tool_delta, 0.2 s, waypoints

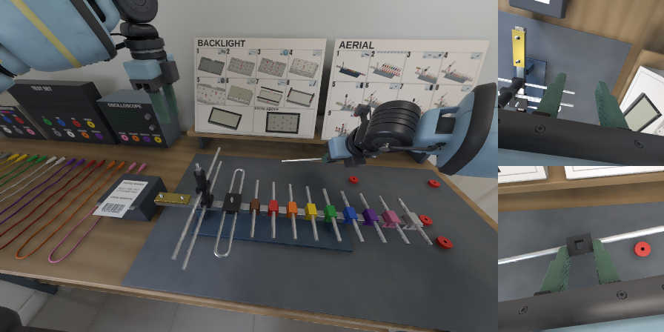R 251 318 390, -3 82 58, 100 -2 7, 31. L -201 181 401, 1 100 0, 11 0 99, 40. Base. Camera 428, 0 67 75, 100 0 0

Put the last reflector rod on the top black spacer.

R516462449511493481469 L500500501 B500500500
